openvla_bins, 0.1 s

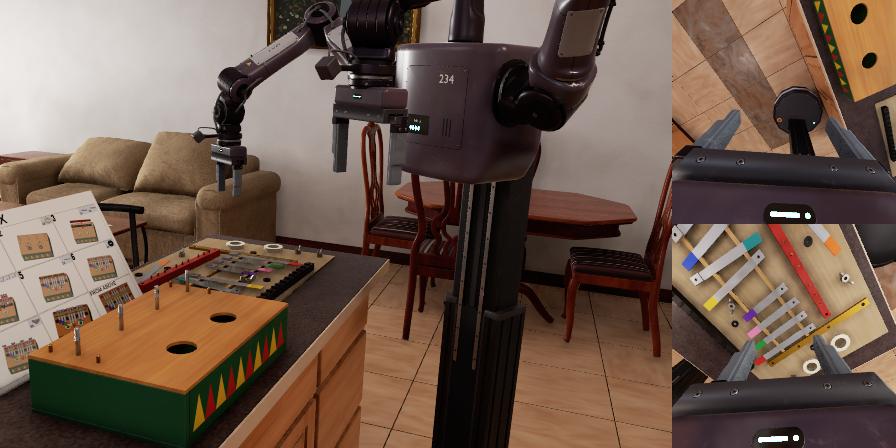R -290 -94 1665, -4 97 23, -63 -21 75, 74. L 44 -80 912, -5 97 24, -63 -21 75, 110. Base. Camera 548, 5 -97 -24

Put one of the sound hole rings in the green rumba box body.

127 135 146 128 128 128 172 128 128 128 128 128 128 255 128 128 128
